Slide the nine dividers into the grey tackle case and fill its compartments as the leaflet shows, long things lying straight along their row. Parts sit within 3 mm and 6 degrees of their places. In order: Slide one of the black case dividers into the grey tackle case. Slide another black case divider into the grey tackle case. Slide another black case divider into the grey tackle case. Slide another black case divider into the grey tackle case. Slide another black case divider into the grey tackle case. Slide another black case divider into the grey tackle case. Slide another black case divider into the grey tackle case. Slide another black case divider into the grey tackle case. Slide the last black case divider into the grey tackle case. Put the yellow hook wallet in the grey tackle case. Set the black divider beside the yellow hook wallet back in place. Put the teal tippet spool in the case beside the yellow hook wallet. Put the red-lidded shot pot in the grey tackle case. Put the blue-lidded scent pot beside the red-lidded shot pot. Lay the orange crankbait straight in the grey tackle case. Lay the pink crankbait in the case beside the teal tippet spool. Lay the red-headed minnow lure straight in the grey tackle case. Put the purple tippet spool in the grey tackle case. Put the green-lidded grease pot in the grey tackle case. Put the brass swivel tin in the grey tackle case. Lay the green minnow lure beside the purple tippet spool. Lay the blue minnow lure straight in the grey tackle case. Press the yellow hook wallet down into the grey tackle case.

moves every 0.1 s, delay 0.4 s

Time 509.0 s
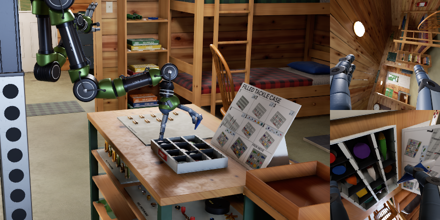C515 R520652748554583487583449522126t500396626i512550646m488578645e422611749 L404558965535471589511596527126t500575645i512426647m488426647e359614849

R524504441493478528500
R520506446496476518500
R516507454498477509500
R510506469499483503500
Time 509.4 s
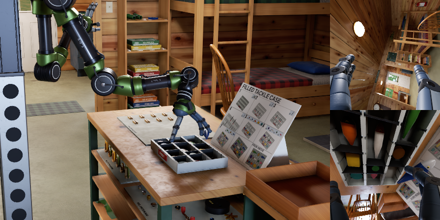C515 R530654725527593476578494563126t500396626i512550646m488578645e442603748 L404558965535471589510596527126t500575645i512426647m488426647e359614849

R506503483499490500500
hold
R500500498
hold
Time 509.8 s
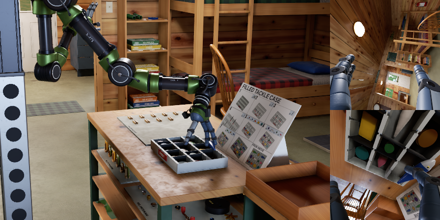C515 R536656709508596474562516577126t500396626i512550646m488578645e458593742 L404558965535471589510596527126t500575645i512426647m488426647e359614849

hold
R499499500
hold
hold
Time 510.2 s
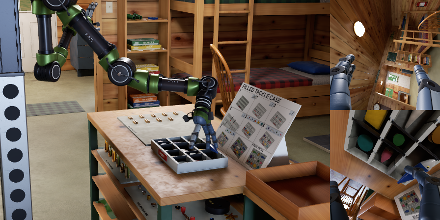C515 R538657703509596475552517584126t500396626i512550646m488578645e458592741 L404558965535471589510596527126t500575645i512426647m488426647e359614849

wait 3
R498501500
R498504500500501500500
R497508500500502500500
R498510501
R498511501
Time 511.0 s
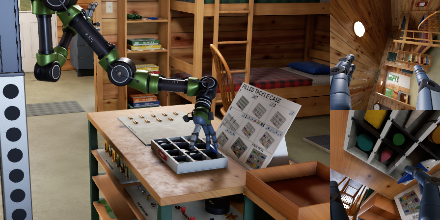C515 R539657703510596474552517584126t500396626i512550646m488578645e457592741 L404558965535471589510596527126t500575645i512426647m488426647e359614849

R499511501
R499510500
R499509500
R499509500
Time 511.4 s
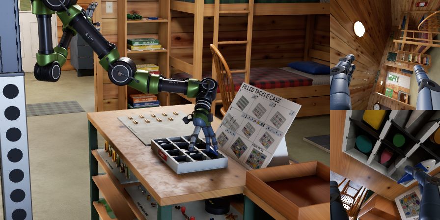C515 R538660703509596474553517583126t500396626i512550646m488578645e458592741 L404558965535471589510596527126t500575645i512426647m488426647e359614849

R499511500
R499512500
R499513500
R498511500
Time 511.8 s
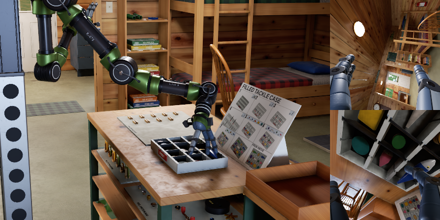C515 R538663704509596474554517583126t500396626i512550646m488578645e459591741 L404558965535471589510596527126t500575645i512426647m488426647e359614849

R498509500
hold
hold
hold
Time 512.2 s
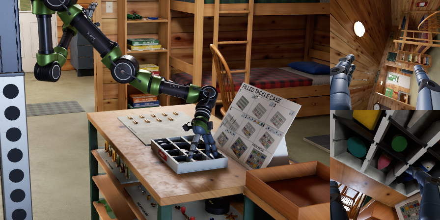C515 R538667703509596474554517583126t500396626i512550646m488578645e461590741 L404558965535471589510596527126t500575645i512426647m488426647e359614849

hold
Ri500499500m500505497
Rm500508496
hold
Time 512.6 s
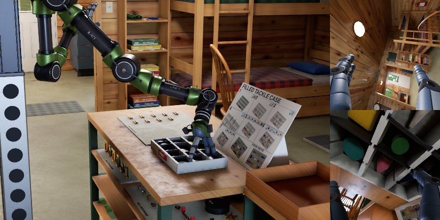C515 R538670703509596474554517583126t500396626i512550646m488578645e462589741 L404558965535471589510596527126t500575645i512426647m488426647e359614849

Rm500503499
Rm500499500
R500499500m500498501
Rm500497501
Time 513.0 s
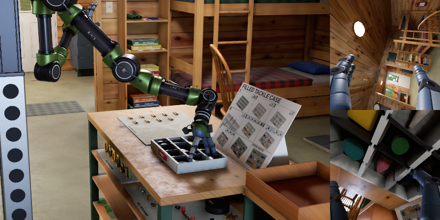C515 R538670703509596474554517583126t500396626i512550646m488581643e462589741 L404558965535471589510596527126t500575645i512426647m488426647e359614849

Rm500499500
hold
hold
R498494500m500501500
R498489500
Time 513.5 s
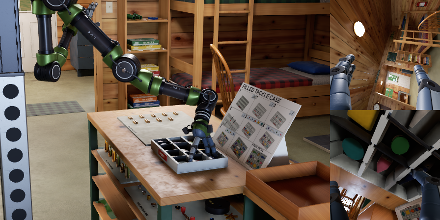C515 R538670703509596474554517583126t500396626i512550646m488582643e462588741 L404558965535471589510596527126t500575645i512426647m488426647e359614849

R498481500
R499474500
R499466500
R499460501
R501461506503500503500
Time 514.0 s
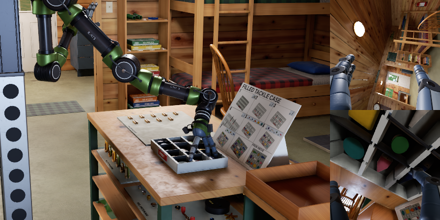C515 R538669703509596474554517583126t500396626i512550646m488582643e461589741 L404558965535471589510596527126t500575645i512426647m488426647e359614849

R504465514508500507500
R510463524513500513500
R513459531517500517500
R514460531517500517500
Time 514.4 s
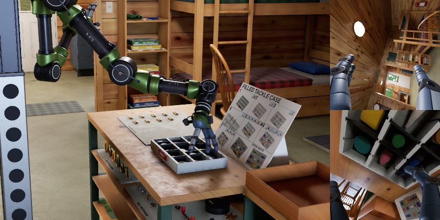C515 R538659703509596474554517583126t500396626i512550646m488582644e458592741 L404558965535471589510596527126t500575645i512426647m488426647e359614849

R511466526515500514500
R506478517510500509500
hold
hold
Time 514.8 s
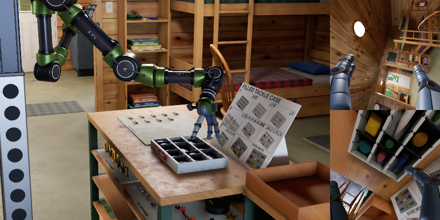C515 R540649708501598483552514584126t500396626i512550646m488581644e465586741 L404558965535471589511596527126t500575645i512426647m488426647e359614849

R498498500
hold
hold
Rt500525518i500524500m500493503
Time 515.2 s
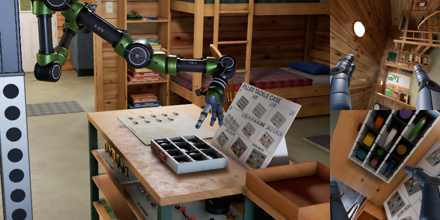C515 R544639717486599498550509586126t500396626i512550646m488581644e475574740 L404558965535471589510596527126t500575645i512426647m488426647e359614849

hold
Rt500522514
Rt500512506m500497501
hold
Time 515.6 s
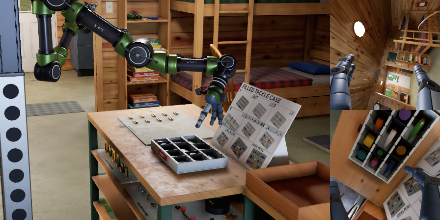C515 R544639717486599499551508586126t500397627i512551647m488581644e475574740 L404558965535471589510596527126t500575645i512426647m488426647e359614849

hold
hold
hold
hold
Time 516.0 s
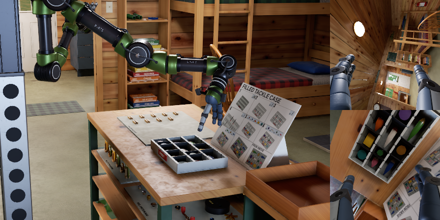C515 R544639717486599499551508586126t500423645i512574646m488574646e475574740 L404558965535471589510596527126t500575645i512426647m488426647e359614849

R498497500t500509500i500491500m500492500
R498495500t500512500i500487500m500488500
R498491500t500511500i500488500m500489500
R498489500t500510500i500489500m500489500
Rt500511500i500488500m500489500
Rt500511500i500488500m500489500
Rt500510500i500488500m500489500
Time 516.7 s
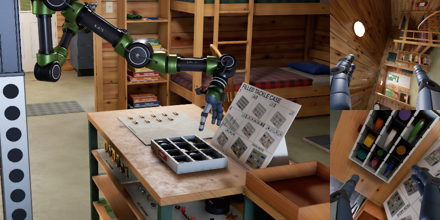C515 R544638717486599499551508586113t500434646i512563647m488564647e475574740 L404558965535471589510596527126t500575645i512426647m488426647e359614849

R499498500t500511500i500488500m500489500
Rt500510500i500488500m500489500
Rt500511500i500488500m500489500
Rt500511500i500488500m500488500
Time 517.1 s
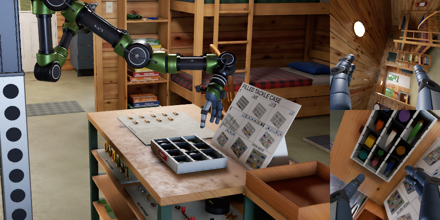C515 R543636717486599499551508586090t500445646i512551647m488553647e474575740 L404558965535471589510596527126t500575645i512426647m488426647e359614849

Rt500512500i500488500m500488500
Rt500512500i500488500m500488500
Rt500513500i500495500m500488500
Rt500488499i500511500
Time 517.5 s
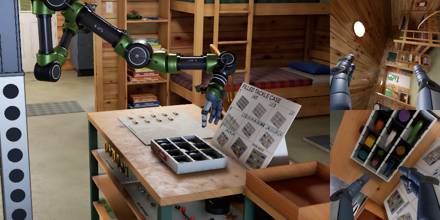C515 R543636717486599499551508586061t500459646i512536647m488539647e474575740 L404558965535471589510596527126t500575645i512426647m488426647e359614849

Rt500478501i500515502m500488498
Rt500478501i500515501m500486495
Rt500479499i500516500m500486495
Ri500516499m500486494
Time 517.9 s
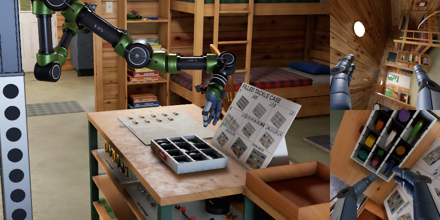C515 R543636717486599499551508586034t500474646i512525647m488524647e474575740 L404558965535471589510596527126t500575645i512426647m488426647e359614849

Ri500516499m500487494
Ri500512499m500487493
Rt500498500m500488492
Rm500488492
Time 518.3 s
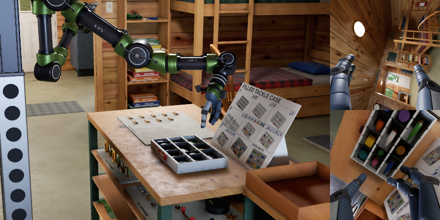C515 R544636717486599499551508586064t500446647i512545648m488509643e474575740 L404558965535471589510596527126t500575645i512426647m488426647e359614849

Rm500489491
Rm500489491
Rm500490491
Rm500493492
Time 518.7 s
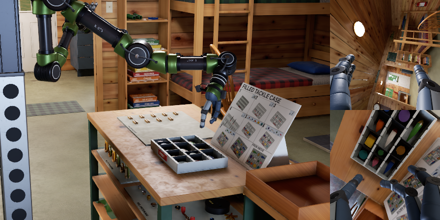C515 R544636717486599499551508586069t500440646i512558647m488494634e474575740 L404558965535471589510596527126t500575645i512426647m488426647e359614849

Rm500496493
Rm500498495
R503503503500503496500m500498495
R510509507500507490500m500499495
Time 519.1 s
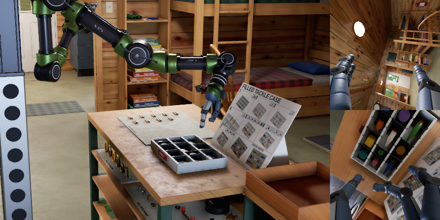C515 R543636717486599499551508586064t500439646i512559647m488481624e474575740 L404558965535471589510596527126t500575645i512426647m488426647e359614849

R521517513501514481500m500499495
R531523520502522472500m500499495
R537525524504530466500m500500495
R539524527506536463500m500500495
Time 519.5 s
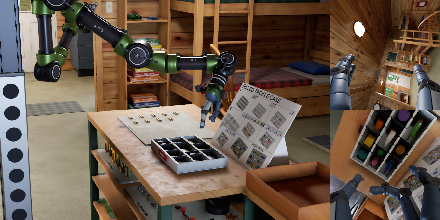C515 R544636717486599499551508586062t500439646i512559647m488478617e474575740 L404558965535471589510596527126t500575645i512426647m488426647e359614849

R537520526509541463500m500500495
R533515525511544464500m500500495
R526512523514548466500m500500495
R519509522517550470500m500500495
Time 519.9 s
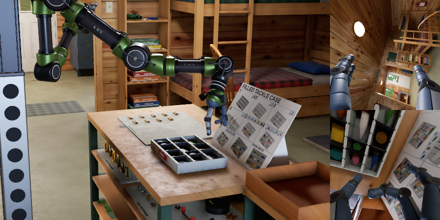C515 R555644723517599500570488570062t500439646i512559647m488477610e472577741 L404558965535471589510596527126t500575645i512426647m488426647e359614849

R511508521521552473500m500500495
R504507520524553477500m500501495
R496507520527555481500m500501496
R489508520529555484500
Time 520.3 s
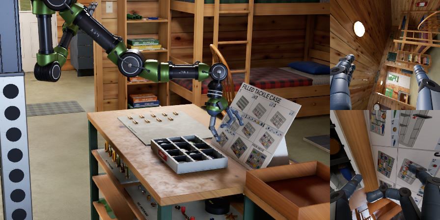C515 R567649731552585493583451527062t500439646i512559647m488477604e467584744 L404558965535471589510596527126t500575645i512426647m488426647e359614849

R481509523532556489500
R474511527535555493500
R469510532539554497500
R464510537541553500500
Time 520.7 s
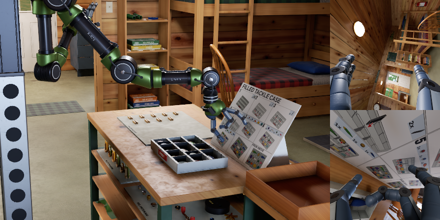C515 R569651737564574479569433474062t500439646i512559647m488478598e459591746 L404558965535471589510596527126t500575645i512426647m488426647e359614849

R459507544544552505500
R456504550547550509500
R455498556549546512500
R455492559550542514500
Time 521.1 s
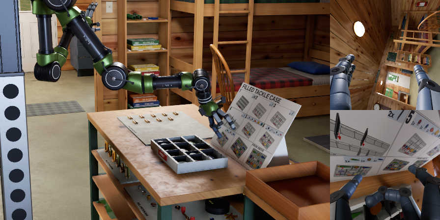C515 R561655746553579470522453414062t500439646i512559647m488478598e450598747 L404558965535471589510596527126t500575645i512426647m488426647e359614849

R459487555546535515500
R465485547539527514500
R476487532527518511500
R486492518
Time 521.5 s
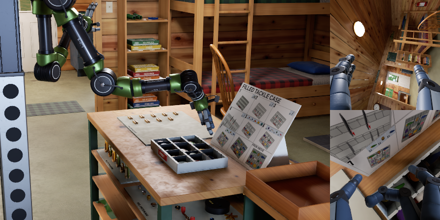C515 R547656763533594491471501404062t500439646i512559647m488478598e439605748 L404558965535471589510596527126t500575645i512426647m488426647e359614849

hold
R498499502
R499499500501500500500
hold
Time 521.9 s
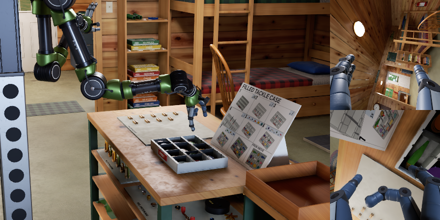C515 R536652778521595523442531425062t500439646i512559647m488478598e429609748 L404558965535471589511596527126t500575645i512426647m488426647e359614849

hold
hold
hold
hold
R496496489498499501500
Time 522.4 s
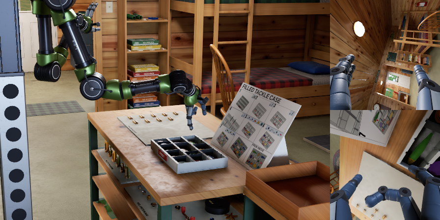C515 R536652779520595525440532427062t500439646i512559647m488478598e428609748 L404558965535471589510596527126t500575645i512426647m488426647e359614849

R491493476496497503500
R485490457493495505500
R479491442490493507500
R475492431488492508500
R473495425487491509500
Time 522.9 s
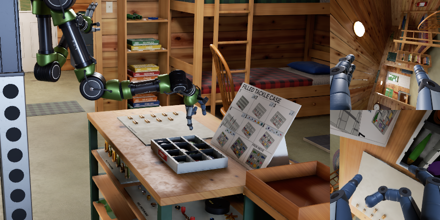C515 R535651778520595525440531426062t500439646i512559647m488478598e428609748 L404559965535471589510596527126t500575645i512426647m488426647e359614849

R472497423486491509500
R472500422486490509500
R472503422486490509500
R472505422485490509500
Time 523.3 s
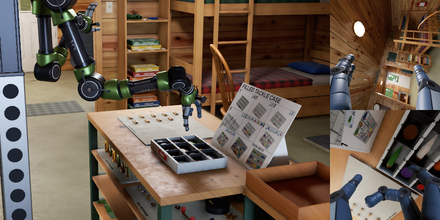C515 R529649760511598516444519419062t500439646i512559647m488478598e427609745 L404558965535471589511596527126t500575645i512426647m488426647e359614849

R472508421485491508500
R472510422485491508500
R472513424485491507500
R473515428485491506500
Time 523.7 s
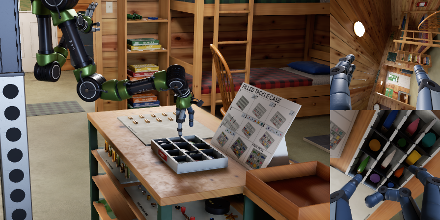C515 R521649738503600504451504413062t500439646i512559647m488478598e428609740 L404558965535471589510596527126t500575645i512426647m488426647e359614849

R476516439487492505500
R482515453490494504500
R488511471
R494505485496498501500
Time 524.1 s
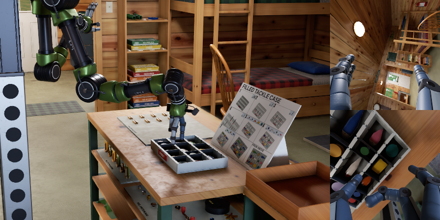C515 R512652713495599488461487409062t500439646i512559647m488478598e429608735 L404558965535471589510596527126t500575645i512426647m488426647e359614849

hold
hold
hold
hold
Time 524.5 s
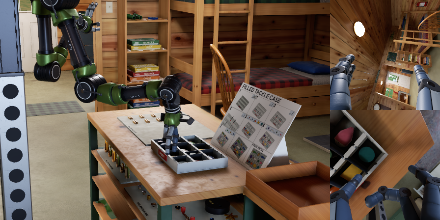C515 R505657695491597475469474409062t500439646i512559647m488478598e428608732 L404558965535471589510596527126t500575645i512426647m488426647e359614849

hold
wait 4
R498503502500501500500
R497506503
R496511503
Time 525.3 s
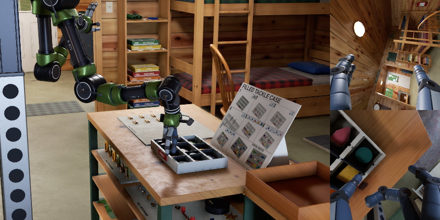C515 R505657694491596474469472409062t500439646i512559647m488478598e428608732 L404558965535471589510596527126t500575645i512426647m488426647e359614849

R497513501
R498514501
R499513500
R499511500
R499508500500500500500t500501500
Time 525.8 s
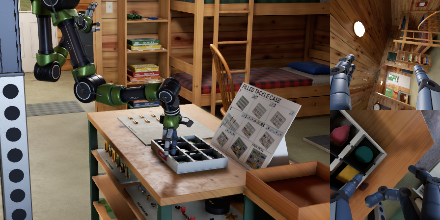C515 R504660695491596474469472409062t500439646i512559647m488478598e427608732 L404558965535471589510596527126t500575645i512426647m488426647e359614849

R499506500
hold
Rt500502500
hold
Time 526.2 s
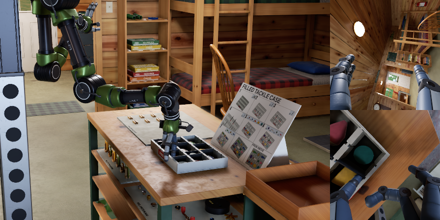C515 R504664695491596474469472409062t500439646i512559647m488478598e427608732 L404558965535471589510596527126t500575645i512426647m488426647e359614849

Rt500501500
hold
Rt500499500
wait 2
Rt500499501
hold
Rt500499501
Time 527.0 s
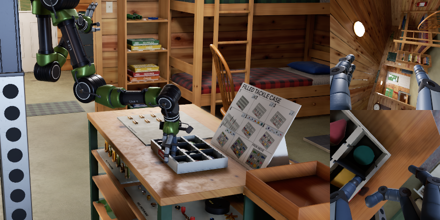C515 R504665695491596474468473409062t500440645i512559647m488478598e427608732 L404558965535471589510596527126t500575645i512426647m488426647e359614849

Rt500499500
Rt500499499
hold
Rt500499498
hold
R498499500
R499497500
R499495501497500501500t500500501
R500494501495500502500t500501503
R500492503490500504500t500501502
R500492505486500505500t500502501
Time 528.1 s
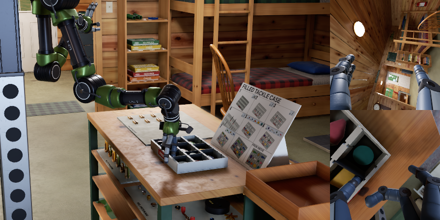C515 R504665695491596474468473409062t500439644i512559647m488478598e427608732 L404558965535471589510596527126t500575645i512426647m488426647e359614849

R501491506483500506500t500503500
R501491506482500506500t500503499
R501492506483500505500t500503499
R501493505485500505500t500503499
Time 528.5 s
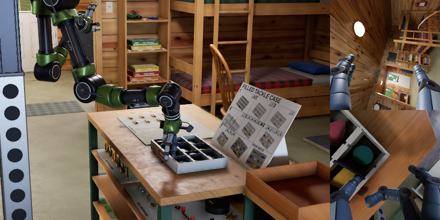C515 R504664695490595471469469410063t500439646i512559647m488478598e427608733 L404558965535471589510596527126t500575645i512426647m488426647e359614849

R500495504488500503500t500503499
R500496502492500502500t500502500
R499499501t500501501
R499501500t500500503
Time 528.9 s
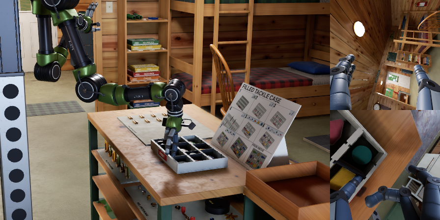C515 R505661696483586453472450418062t500440645i512559647m488478598e428608737 L404558965535471589510596527126t500575645i512426647m488426647e359614849

R499503500
R499503499t500501503
hold
Rt500501500
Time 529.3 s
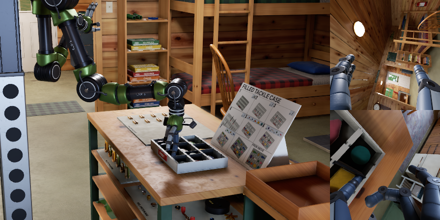C515 R505660697480580443473440424062t500440644i512559647m488478598e428608739 L404558965535471589510596527126t500575645i512426647m488426647e359614849

R499503498499500501500t500500498
Rt500496496
Rt500495495
Rt500495496
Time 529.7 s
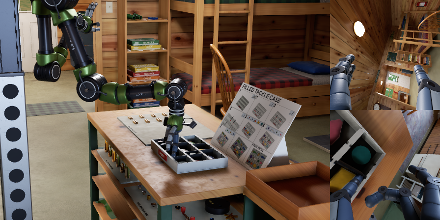C515 R505660698481580444473440424061t500440648i512559647m488478598e428608739 L404559965535471589511596527126t500575645i512426647m488426647e359614849

hold
Rt500497501
Rt500501504
Rt500505505
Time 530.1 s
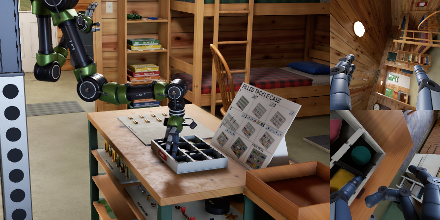C515 R505660697480580444473440424062t500440644i512559647m488478598e429608738 L404559965535471589510596527126t500575645i512426647m488426647e359614849

Rt500506505
Rt500505504
Rt500503502
Rt500500499
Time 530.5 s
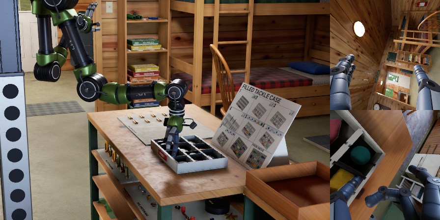C515 R505660697480580443473440425063t500439645i512559647m488478598e429608738 L404558965535471589511596527126t500575645i512426647m488426647e359614849

Rt500497496
hold
hold
R499500500t500499499
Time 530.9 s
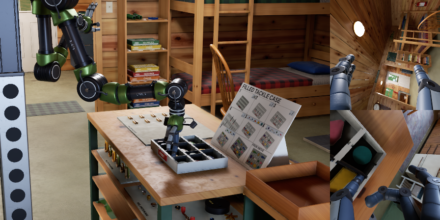C515 R506660698481580444473441424060t500442649i512559647m488478598e429608739 L404559965535471589510596527126t500575645i512426647m488426647e359614849

Rt500499499
hold
hold
hold
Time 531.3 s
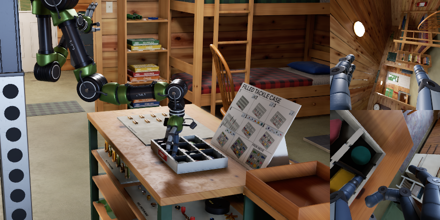C515 R505660697480580444473440424062t500440645i512559647m488478598e429608738 L404558965535471589510596527126t500575645i512426647m488426647e359614849

R499499501
hold
hold
hold
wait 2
